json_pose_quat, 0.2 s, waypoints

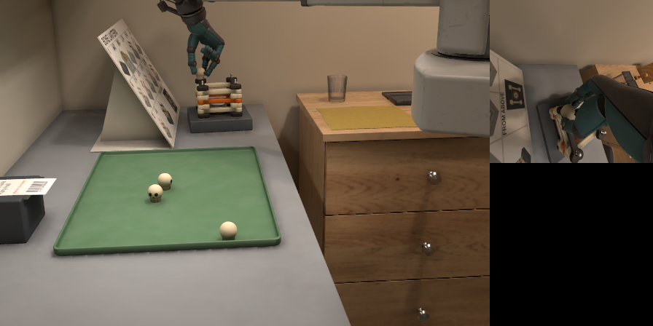R 760 -320 140, 8 22 -97, -35 -91 -24, 27, tips 14 26 122, 24 68 124, 6 68 123, -8 28 65, -17 31 57. Base. Camera -7 1170 431, 38 -87 -31, -92 -39 -2
{"arm": {"position": [0.760, -0.320, 0.140], "rotation": [0.118, -0.976, 0.182, -0.021], "gripper": 0.027, "thumb": [0.014, 0.026, 0.122], "index": [0.024, 0.068, 0.124], "middle": [0.006, 0.068, 0.123], "ring": [-0.008, 0.028, 0.065], "little": [-0.017, 0.031, 0.057]}, "base": [0.000, 0.000, 0.000]}

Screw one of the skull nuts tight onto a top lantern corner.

{"arm": {"position": [0.760, -0.320, 0.141], "rotation": [0.117, -0.991, -0.070, 0.004], "gripper": 0.035, "thumb": [0.015, 0.023, 0.122], "index": [0.024, 0.073, 0.123], "middle": [0.006, 0.073, 0.123], "ring": [-0.008, 0.029, 0.072], "little": [-0.018, 0.031, 0.062]}}
